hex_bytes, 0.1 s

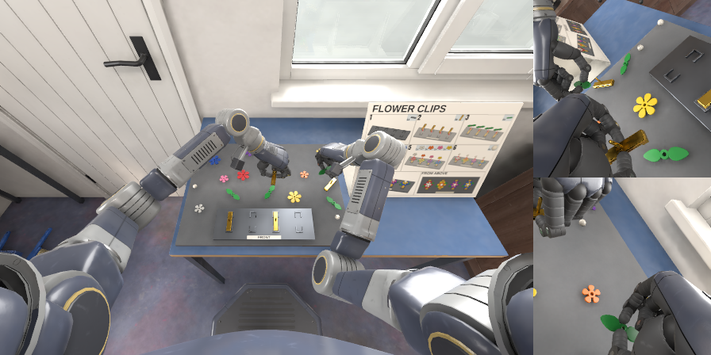R 193 568 406, 0 100 -1, -51 1 86, 1, tips 18 34 107, 19 56 109, 7 44 67, -10 42 60, -21 41 54. L 25 568 382, 0 100 1, -99 0 12, 3, tips 18 -34 106, 18 -58 108, 7 -45 63, -10 -42 56, -22 -42 51. Base. Head 0 56. Camera 627, 0 83 56, 100 0 0

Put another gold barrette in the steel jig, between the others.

800800800800800800FEA8008008008008008008008008008008008008008008009228798007F48017CEFFF800800800800800800800800800800800800800800800800800800800800
